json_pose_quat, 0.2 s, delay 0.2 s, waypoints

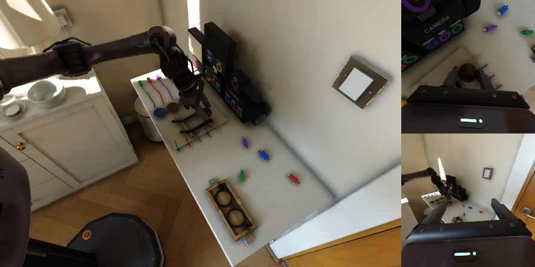R 444 -315 340, 66 74 -11, 75 -65 13, 110. L 632 198 74, 37 -26 -89, -57 -82 0, 47. Base. Camera 422 -266 662, 21 53 -82, 92 -40 -2
{"right": {"position": [0.444, -0.315, 0.340], "rotation": [0.234, -0.658, -0.349, -0.625], "gripper": 0.110}, "left": {"position": [0.632, 0.198, 0.074], "rotation": [0.070, 0.929, -0.289, 0.221], "gripper": 0.047}, "base": [0.000, 0.000, 0.000]}

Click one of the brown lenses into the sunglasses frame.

{"right": {"rotation": [0.234, -0.657, -0.350, -0.625]}, "left": {"position": [0.611, 0.084, 0.076], "rotation": [0.100, 0.883, -0.407, 0.210], "gripper": 0.044}}
